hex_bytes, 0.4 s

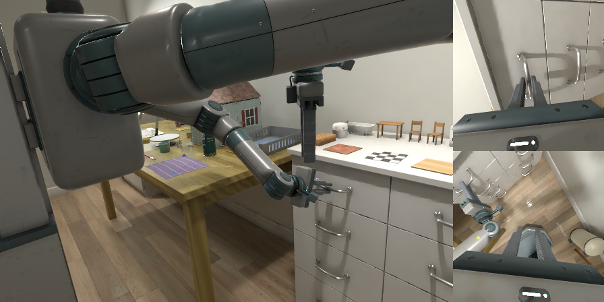R 172 203 630, 0 100 0, -14 0 -99, 35. L 321 435 941, 75 34 56, -27 94 -20, 17. Base. Camera 484, -2 27 96, 100 9 0

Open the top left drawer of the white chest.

8047FD803800800800BAD80885A70D800800800FF0800800800
